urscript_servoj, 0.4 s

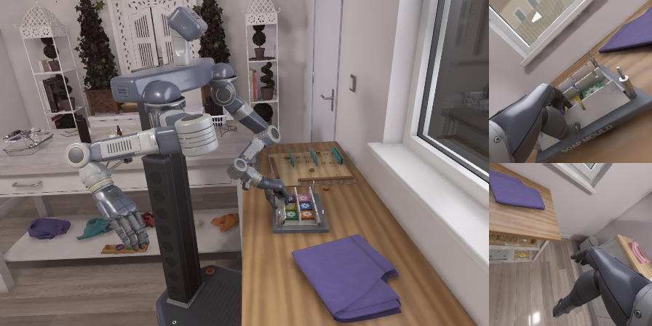R joints 45 95 97 111 -68 -111 -138, 140 -527 254, 0 0 -100, 96 -27 0, 96, tips 15 -12 123, 21 106 124, 4 106 125, -13 107 122, -28 104 102. L joints 29 38 -123 101 -19 -103 112, 377 65 49, 30 11 -95, -89 -31 -32, 16, tips 15 -25 125, 15 -69 125, 6 -43 74, -10 -40 66, -21 -39 60. Torso joints 634. Base. Camera 716 -1077 755, -36 84 -40, 93 37 -5
servoj([0.7913, 1.6626, 1.6878, 1.9426, -1.1953, -1.9287, -2.4078]) # right
rq_move(0) # right
set_thumb([0.015, -0.012, 0.123]) # right
set_index([0.021, 0.106, 0.124]) # right
set_middle([0.004, 0.106, 0.125]) # right
set_ring([-0.013, 0.107, 0.122]) # right
set_little([-0.028, 0.104, 0.102]) # right
servoj([0.5070, 0.6680, -2.1523, 1.7705, -0.3330, -1.8026, 1.9620]) # left
rq_move(212) # left
set_thumb([0.015, -0.025, 0.125]) # left
set_index([0.015, -0.069, 0.125]) # left
set_middle([0.006, -0.043, 0.074]) # left
set_ring([-0.010, -0.040, 0.066]) # left
set_little([-0.021, -0.039, 0.060]) # left
set_torso([0.634])
set_base([0.000, 0.000, 0.0000])

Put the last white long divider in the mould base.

servoj([0.4994, 0.6607, -2.1649, 1.7644, -0.3545, -1.8159, 1.9766]) # left
rq_move(233) # left
set_thumb([0.015, -0.031, 0.124]) # left
set_index([0.015, -0.064, 0.125]) # left
set_middle([0.007, -0.044, 0.074]) # left
set_ring([-0.010, -0.040, 0.065]) # left
set_base([0.000, 0.000, 0.0002])
